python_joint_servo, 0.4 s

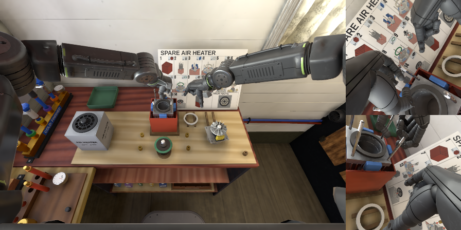R joints 109 29 -136 92 105 -17 10, 572 -87 960, -4 3 -100, 71 71 0, 58, tips 13 -9 104, 13 86 105, 5 37 63, -9 34 56, -18 32 51. L joints 102 25 -117 93 72 -42 57, 572 28 984, -8 -2 -100, -90 42 7, 7, tips 15 -26 90, 15 -53 92, 5 -37 62, -8 -33 55, -18 -33 50. Torso joints 769. Base. Head 0 53. Camera 129 0 1431, 60 0 -80, 0 -100 0
right.servo_j([1.901, 0.503, -2.371, 1.613, 1.824, -0.304, 0.177])
right.gripper.move(0.058)
right.move_thumb(0.013, -0.009, 0.104)
right.move_index(0.013, 0.086, 0.105)
right.move_middle(0.005, 0.037, 0.063)
right.move_ring(-0.009, 0.034, 0.056)
right.move_little(-0.018, 0.032, 0.051)
left.servo_j([1.774, 0.430, -2.049, 1.628, 1.262, -0.736, 0.990])
left.gripper.move(0.007)
left.move_thumb(0.015, -0.026, 0.090)
left.move_index(0.015, -0.053, 0.092)
left.move_middle(0.005, -0.037, 0.062)
left.move_ring(-0.008, -0.033, 0.055)
left.move_little(-0.018, -0.033, 0.050)
torso.move(0.769)
base.move(0.000, 0.000, 0.000)
head.move(-0.001, 0.919)

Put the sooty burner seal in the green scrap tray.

right.servo_j([1.902, 0.504, -2.372, 1.615, 1.823, -0.303, 0.179])
right.gripper.move(0.057)
right.move_index(0.013, 0.088, 0.104)
right.move_middle(0.005, 0.037, 0.062)
left.servo_j([1.750, 0.415, -2.055, 1.602, 1.265, -0.731, 0.979])
left.gripper.move(0.006)
left.move_index(0.015, -0.053, 0.091)
left.move_middle(0.005, -0.037, 0.063)
